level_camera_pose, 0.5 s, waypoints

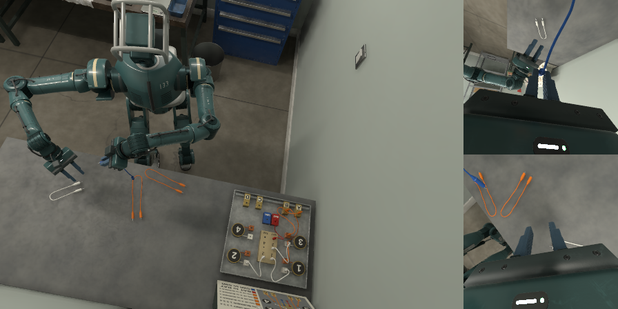R -521 1218 417, 43 84 -33, -61 0 -79, 33. L -357 1036 413, -70 71 -6, 7 -1 -100, 11. Base. Camera 2203, 11 91 41, 99 -12 0
R370805354543584467439500421033 L411759353430571494507499400011 B500500500

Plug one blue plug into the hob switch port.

R375806359540584464434500425033 L411759353430571494507499400000
